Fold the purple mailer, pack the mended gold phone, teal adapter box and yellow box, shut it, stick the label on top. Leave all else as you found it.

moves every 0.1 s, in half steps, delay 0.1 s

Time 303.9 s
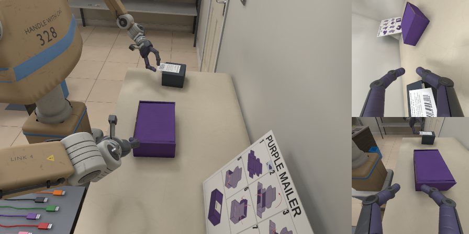C541 R464639376501558582600503496045t500469646i500531646e418573294 L484649513550536421458590514022t500520645i500482645e415575568

R487494471501500497500 L477528614499476496500t500502501
L485520572499482496500
L495508525499492498500i500497501
hold
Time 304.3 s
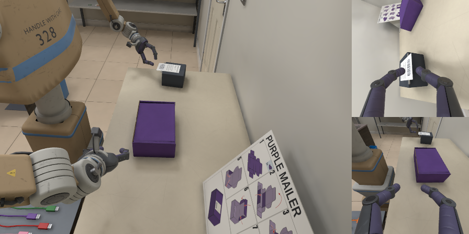C541 R460637366505557582600500495045t500469646i500531646e411568290 L480654535560534428458590508024t500521646i500481646e410580567

hold
R497498499 L508502487
L517508476
L521512473
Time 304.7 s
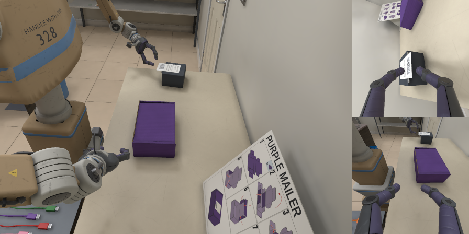C541 R460637366504557582600500495045t500469646i500531646e411568290 L481655535561534429458590507025t500521646i500479647e410581567

L517510476
L518508478
L516506478e518510492
L510502486
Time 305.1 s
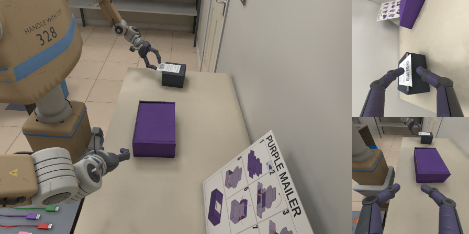C541 R460637366504557582600500495045t500469646i500531646e411568290 L485658529561534428458590507025t500521646i500479647e412584565

hold
L497498499
hold
Lt500495500i500505500
